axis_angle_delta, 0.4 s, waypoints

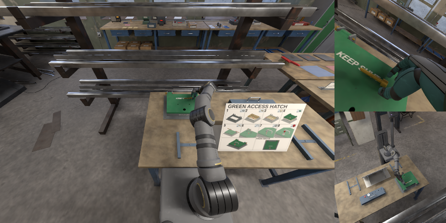R 704 -44 72, 1 30 -95, 100 -1 0, 17, tips 13 19 105, 12 60 105, 5 37 62. Base. Head 0 49. Camera 18 159 678, 66 0 -75, 0 -100 0

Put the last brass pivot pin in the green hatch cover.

position: 0.0 0.4 0.8; rotation: -1.00 0.00 0.01 30.2; thumb: 0.0 0.0 0.0; index: 0.0 0.0 0.0; middle: 0.0 0.0 0.0
base: 0.0 0.0 0.0
head: -0.1 -0.1
